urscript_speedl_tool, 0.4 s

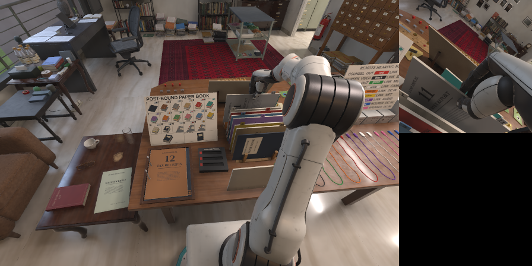R 301 528 776, -3 99 14, -15 -15 98, 0, tips 22 55 176, 30 77 178, 6 76 177, -18 73 173, -39 75 155. Base. Camera 802, 0 73 68, 100 0 0

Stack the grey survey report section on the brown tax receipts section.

speedl(in_tool([0.002, 0.005, -0.029, 0.00, 0.00, 0.00]), a=5)
rq_move(255)
set_thumb([0.000, 0.000, 0.000])
set_index([0.000, -0.002, -0.002])
set_middle([-0.001, -0.003, -0.001])
set_ring([0.000, 0.000, 0.000])
set_little([0.000, -0.003, 0.000])
set_base([0.000, 0.000, 0.000])
